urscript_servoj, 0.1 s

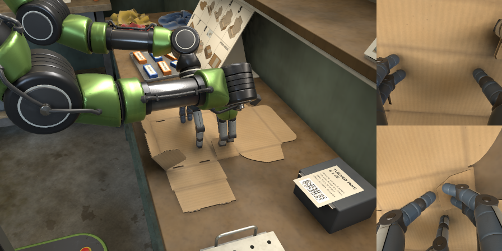R joints -7 22 63 50 -73 93, 618 -56 41, 9 17 -98, -13 -98 -18, 15, tips 0 -14 146, 12 13 147, -12 24 149. L joints -16 19 67 39 -76 100, 556 12 18, 0 0 -100, 0 -100 0, 102, tips 0 59 146, 12 -64 146, -12 -57 146. Torso joints 757. Base. Camera 343 -656 554, 23 77 -60, 96 -29 0
servoj([-0.1138, 0.3785, 1.1079, 0.8741, -1.2752, 1.6184]) # right
rq_move(225) # right
set_thumb([0.000, -0.014, 0.146]) # right
set_index([0.012, 0.013, 0.147]) # right
set_middle([-0.012, 0.024, 0.149]) # right
servoj([-0.2834, 0.3299, 1.1614, 0.6872, -1.3266, 1.7399]) # left
rq_move(49) # left
set_thumb([0.000, 0.059, 0.146]) # left
set_index([0.012, -0.064, 0.146]) # left
set_middle([-0.012, -0.057, 0.146]) # left
set_torso([0.757])
set_base([0.000, 0.000, 0.0000])

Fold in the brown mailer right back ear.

servoj([-0.1133, 0.3823, 1.1020, 0.8761, -1.2745, 1.6167]) # right
rq_move(233) # right
set_thumb([0.000, -0.014, 0.145]) # right
set_index([0.012, 0.013, 0.146]) # right
set_middle([-0.012, 0.015, 0.147]) # right
servoj([-0.2781, 0.3286, 1.1254, 0.7016, -1.3046, 1.7102]) # left
rq_move(55) # left
set_thumb([0.000, 0.060, 0.146]) # left
set_index([0.012, -0.059, 0.146]) # left
set_middle([-0.012, -0.053, 0.147]) # left
set_torso([0.756])
set_base([0.000, 0.000, -0.0001])
